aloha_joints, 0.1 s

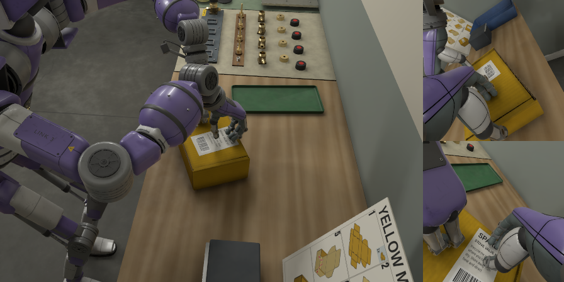R joints 106 25 -73 92 60 -78 36, 570 -7 104, -13 -7 -99, 87 46 -15, 23, tips 15 28 125, 21 65 125, 4 66 125, -13 66 122. L joints 124 50 -102 109 98 -47 -15, 491 88 94, -1 4 -100, -34 94 4, 58, tips 15 -10 124, 24 -83 125, 6 -82 124, -10 -40 66. Torso joints 370. Base. Camera 589 -738 813, -5 70 -71, 100 8 1
[2.166, 0.866, -1.775, 1.895, 1.708, -0.818, -0.264, 0.60, 0.015, -0.010, 0.124, 0.024, -0.083, 0.125, 0.006, -0.082, 0.124, -0.010, -0.040, 0.066, 1.848, 0.435, -1.277, 1.612, 1.048, -1.357, 0.635, 0.24, 0.015, 0.028, 0.125, 0.021, 0.065, 0.125, 0.004, 0.066, 0.125, -0.013, 0.066, 0.122, 0.370, 0.000, 0.000, 0.000]

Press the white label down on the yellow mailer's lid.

[2.155, 0.858, -1.784, 1.885, 1.700, -0.819, -0.266, 0.63, 0.015, -0.009, 0.124, 0.023, -0.085, 0.125, 0.007, -0.085, 0.125, -0.010, -0.041, 0.066, 1.829, 0.442, -1.283, 1.621, 1.028, -1.340, 0.640, 0.24, 0.015, 0.027, 0.124, 0.021, 0.066, 0.125, 0.004, 0.066, 0.126, -0.013, 0.065, 0.121, 0.369, 0.000, 0.000, 0.000]
